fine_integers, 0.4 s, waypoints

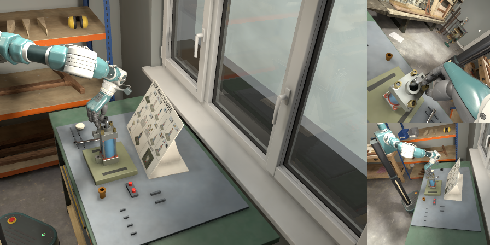R 249 -446 1005, -4 3 -100, -94 33 5, 0, tips 8 41 124, 25 56 126, 6 45 69, -10 42 62, -21 41 56. Base. Camera -837 -1258 1920, 77 30 -56, 40 -92 6
24892,-44635,100474,18060,-25498,-696,0,780,4061,12423,2525,5557,12572,630,4530,6948,-999,4187,6220,-2140,4079,5627,0,0,0

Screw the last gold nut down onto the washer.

24936,-44628,100457,18066,-25504,-690,37,1775,4752,12154,2048,4703,12182,629,4521,6947,-1003,4184,6225,-2182,4080,5632,4,2,2
